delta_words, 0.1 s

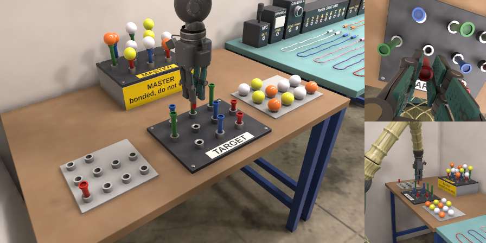R 17 374 690, -1 100 0, 83 1 56, 17. Camera 514, -2 56 83, 100 4 0

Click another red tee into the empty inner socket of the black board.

R right 5 down 32 away 5 tipaway 0 close 17
